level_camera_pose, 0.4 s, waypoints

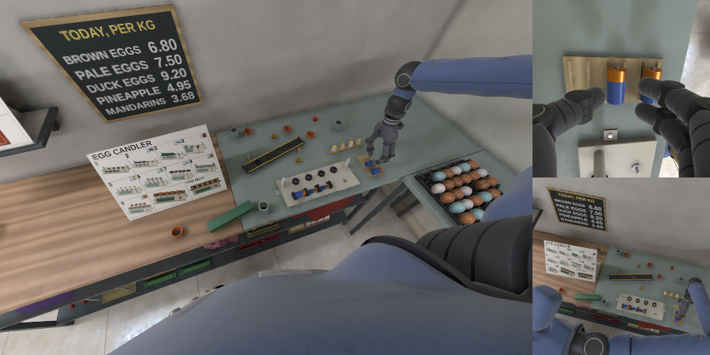R 507 719 597, 5 98 -17, 31 -17 -93, 33, tips 0 -29 176, 15 27 178, -15 27 178. Base. Head -14 56. Camera 789, 0 83 55, 100 1 0
R627680399505598483531483407033t500500500i500500500m500500500 B500500500 E500500

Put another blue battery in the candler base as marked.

R627686399505598483532483407034
